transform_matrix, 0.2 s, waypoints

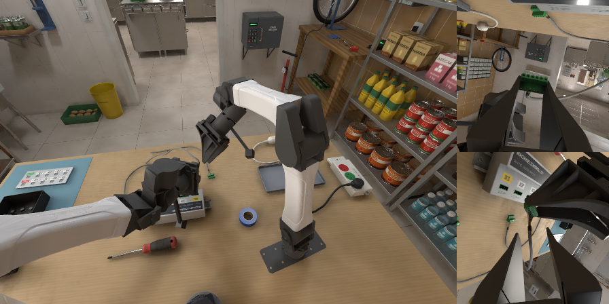R 353 -134 172, -7 75 -65, -49 55 68, 33. L 335 -79 124, 71 -61 -36, 65 76 -3, 30. Camera -84 -30 648, 66 -26 -70, -37 -93 0
right matrix: -0.872 -0.486 -0.068 0.353 -0.364 0.548 0.753 -0.134 -0.328 0.681 -0.655 0.172; gripper: 0.033
left matrix: -0.292 0.645 0.706 0.335 0.215 0.764 -0.609 -0.079 -0.932 -0.026 -0.361 0.124; gripper: 0.030

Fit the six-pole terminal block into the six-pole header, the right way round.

right matrix: -0.866 -0.494 -0.073 0.352 -0.370 0.538 0.758 -0.131 -0.335 0.683 -0.649 0.170
left matrix: -0.270 0.655 0.705 0.335 0.207 0.755 -0.622 -0.076 -0.940 -0.022 -0.340 0.127; gripper: 0.020
